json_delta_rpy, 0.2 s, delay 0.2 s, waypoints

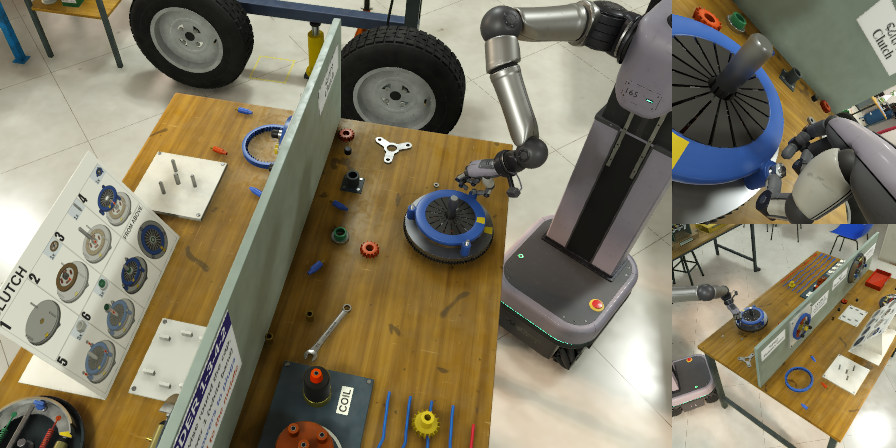R 472 -194 77, 2 -5 -100, 28 -96 5, 12, tips 15 22 90, 15 57 92, 5 37 62, -8 34 55. Base. Camera 1463 282 1244, -46 -43 -78, -69 73 0

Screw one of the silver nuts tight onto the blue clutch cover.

{"arm": {"position": {"x": 0.9, "y": 0.7, "z": 0.2}, "rotation": {"roll": 0.4, "pitch": 0.3, "yaw": 61.0}, "thumb": {"thumb_x": 0.0, "thumb_y": -0.2, "thumb_z": 0.1}, "middle": {"middle_x": 0.0, "middle_y": 0.3, "middle_z": -0.7}, "ring": {"ring_x": -0.5, "ring_y": 0.6, "ring_z": -0.6}}, "base": {"forward": -0.2, "left": 0.4, "turn_left": 0.0}}
